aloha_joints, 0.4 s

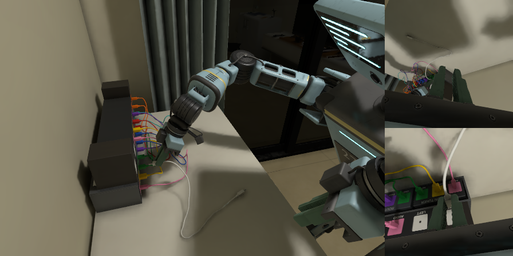R joints 142 35 -115 82 85 -59 49, 704 -241 916, 50 0 -87, -1 100 0, 11. L joints 132 48 -62 112 -77 90 -165, 488 159 1092, 30 -41 -86, 80 60 -1, 14. Torso joints 323. Base. Camera 725 345 1433, -19 -81 -56, -97 24 -2
[2.310, 0.837, -1.079, 1.947, -1.346, 1.579, -2.874, 0.13, 2.484, 0.613, -2.001, 1.423, 1.489, -1.024, 0.860, 0.10, 0.323, 0.000, 0.000, 0.000]

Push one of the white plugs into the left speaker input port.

[2.309, 0.838, -1.079, 1.947, -1.346, 1.578, -2.875, 0.13, 2.459, 0.581, -1.984, 1.342, 1.508, -1.024, 0.811, 0.00, 0.323, 0.000, 0.000, 0.000]
